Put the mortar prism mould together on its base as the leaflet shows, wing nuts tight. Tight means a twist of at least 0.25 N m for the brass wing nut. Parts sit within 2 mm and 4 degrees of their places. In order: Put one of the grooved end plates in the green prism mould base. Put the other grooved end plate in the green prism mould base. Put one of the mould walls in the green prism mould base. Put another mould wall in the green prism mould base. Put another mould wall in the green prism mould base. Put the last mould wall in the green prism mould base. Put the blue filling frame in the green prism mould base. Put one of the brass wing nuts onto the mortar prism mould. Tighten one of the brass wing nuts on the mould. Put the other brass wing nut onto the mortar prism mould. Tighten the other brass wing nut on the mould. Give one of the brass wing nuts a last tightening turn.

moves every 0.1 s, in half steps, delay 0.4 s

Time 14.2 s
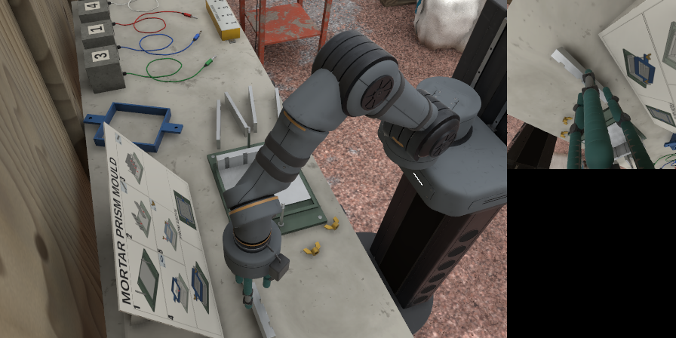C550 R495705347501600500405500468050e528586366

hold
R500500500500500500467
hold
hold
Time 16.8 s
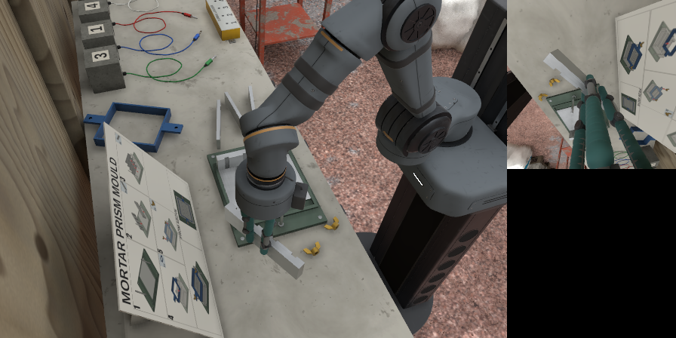C550 R501682366499600499435499424028e542569383

R511494537502470499500
R511494534502472499500
R511494537503472500500
R511494537503472500500
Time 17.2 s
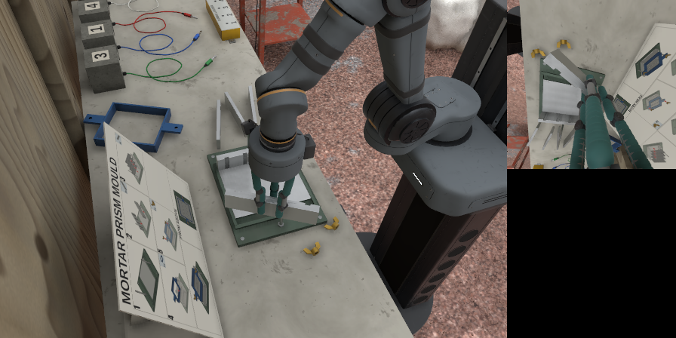C550 R506682384499600499479499402028e546565396

R510498533500474500500
R507500532499478498500
R510502533499478498500
R510502530500478500500
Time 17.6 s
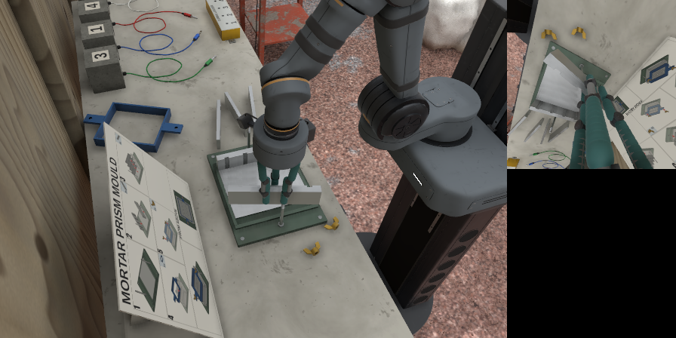C550 R508682392500600500502500400028e547564402

R512506529500478500500e487512555
R507532520500486500500e470520530
R504562509499494498500e449532496
R503574500e443540475
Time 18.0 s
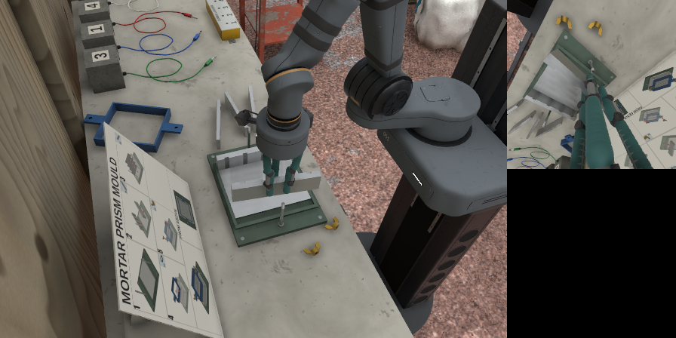C550 R510684398500600500520500402028e545564414

R500570497e451544472
R502552499501500502500e470538480
R501528502e486526491
R501508502e496512498
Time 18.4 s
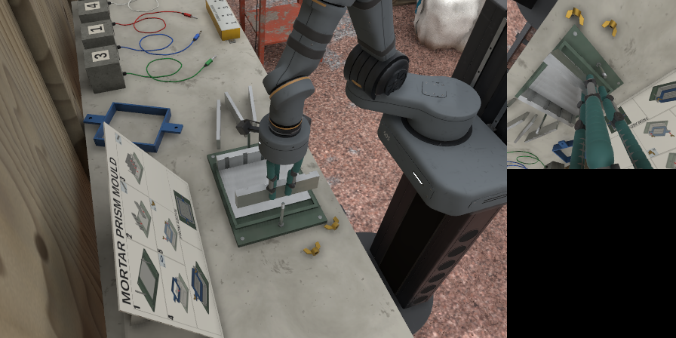C550 R511694402500600500529500404028e538568419

Re501502502
hold
hold
hold
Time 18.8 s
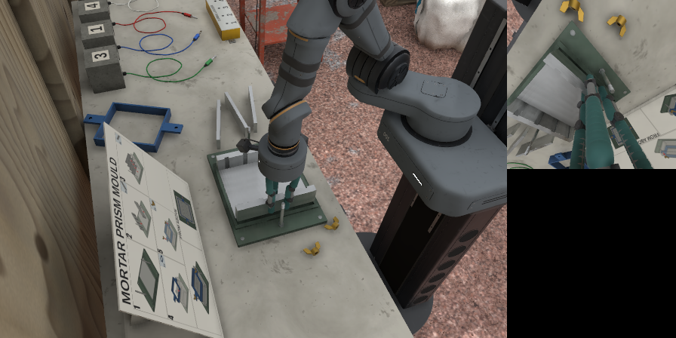C550 R511706402500600500529500404028e529576415

hold
R502498499
R502504499498500501500
R502504499
R501502502
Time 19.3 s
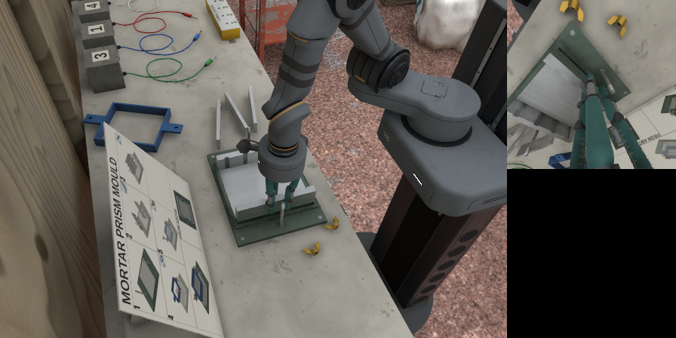C550 R511706402500600500529500404028e529577415

R501498502
hold
hold
R501498502
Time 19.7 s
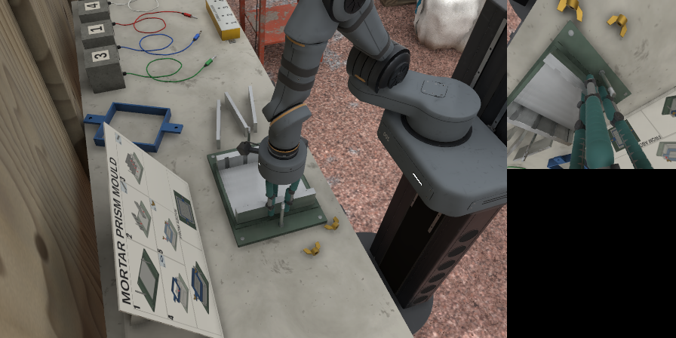C550 R511708402499600499529500404028e528578414

R500502500
hold
hold
R503502500500500500517
hold
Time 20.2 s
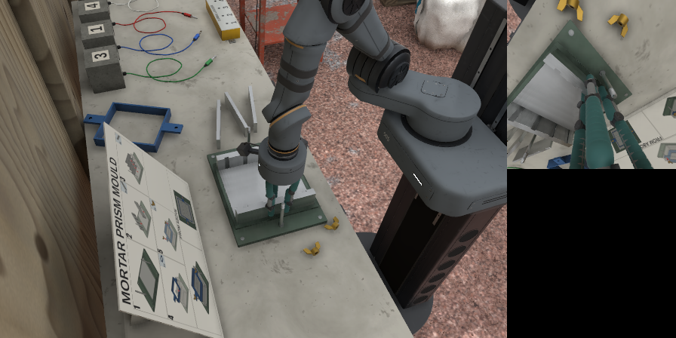C550 R511709402499600499529499404028e527579413

hold
R500502500
hold
hold
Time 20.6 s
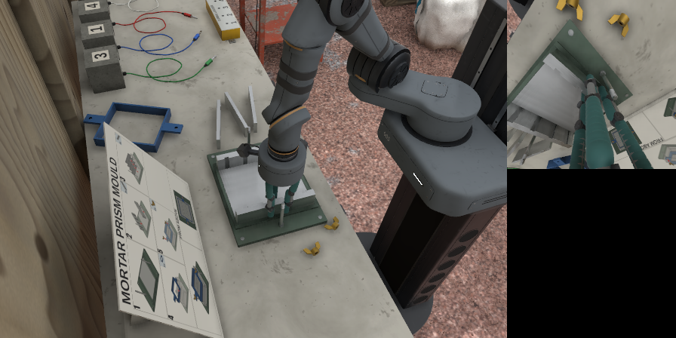C550 R511709402500600500529500404028e527579413

hold
hold
R500486500
R500466500
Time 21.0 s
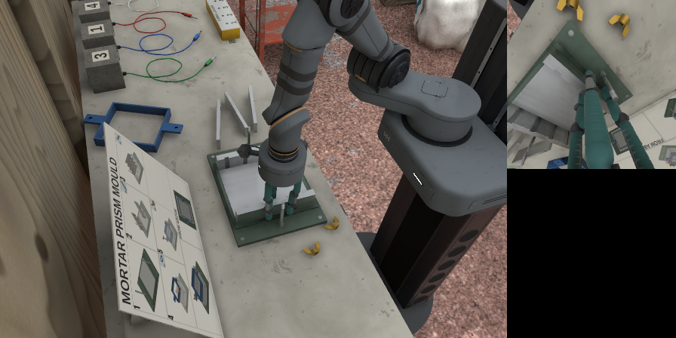C550 R511710402500600500529500404045e527580413

R501438502e548466543
R499416506500504500500
R486408531500520500500
R468420557500538500495
R453452584500558497500
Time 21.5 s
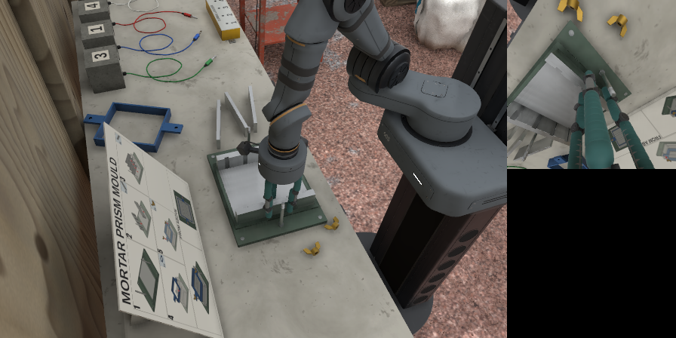C550 R511706402499600499529500404045e529577415

R444482601500570497500
R440498609500574500500
R441500611500574500500
R441500611503576500500
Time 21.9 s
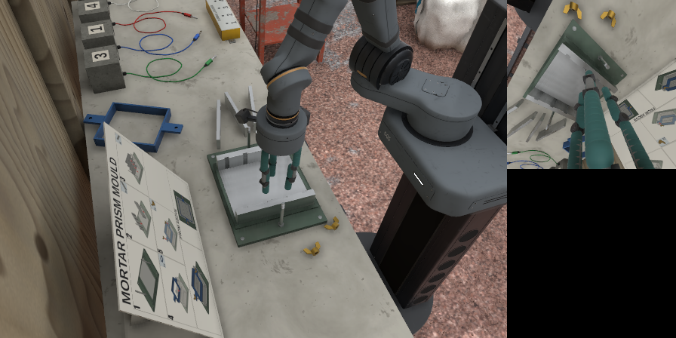C550 R508688408499600499515500401045e541568429

R441500611503576500500
R440500609501576502500
R438500610501576502500
R440502609503574500500
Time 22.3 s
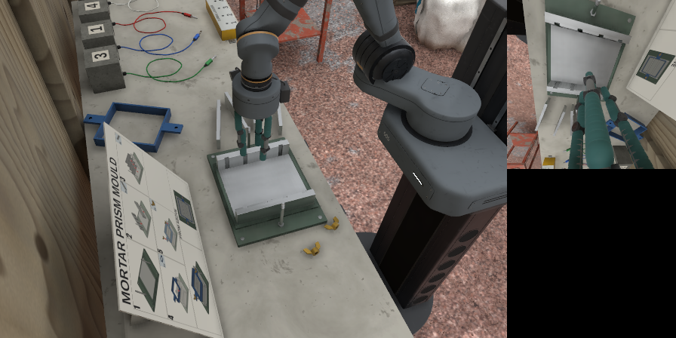C550 R496686431500600499463499407040e537569441

R442504608503572500500
R445510600501568502500
R453520586501558502500
R468544557501540502500
